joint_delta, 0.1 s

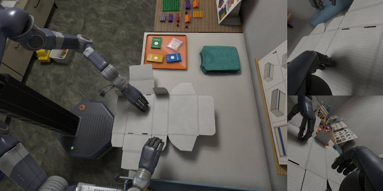R joints 37 61 -62 42 119 -73 -104, 631 -175 105, 32 45 -84, 4 87 48, 44, tips 15 17 124, 21 77 126, 4 77 125, -12 78 122, -28 80 109. L joints 52 37 -90 96 28 -45 1, 515 60 17, 27 -4 -96, -72 66 -23, 96, tips 15 14 122, 21 -105 125, 4 -107 125, -12 -107 122, -28 -102 104. Torso joints 528. Base. Camera 654 -251 901, -11 38 -92, 99 9 -8

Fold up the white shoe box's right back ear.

R495502502491501499497501t500500500i500500499m500500500r500501500 L503493494478502526492494t505483504i500499500m500500501r500500500l499497498 T499 B500500500
